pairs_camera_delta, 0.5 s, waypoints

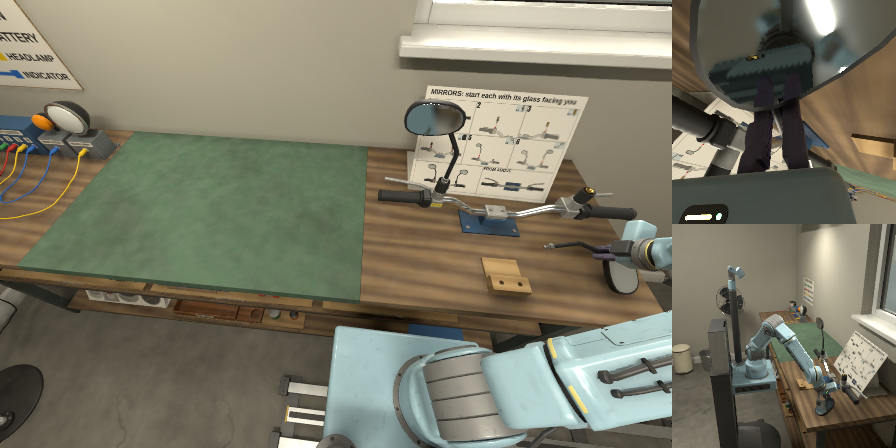R 662 77 671, -7 12 99, -42 90 -14, 10. Base. Camera 648, 0 -58 -81

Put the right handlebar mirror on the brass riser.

position x=-3 y=-68 z=-69 rotation rx=+29.2 ry=+8.3 rz=-17.6 grip=-10 | base forward=+0 left=+0 turn_left=+0.0
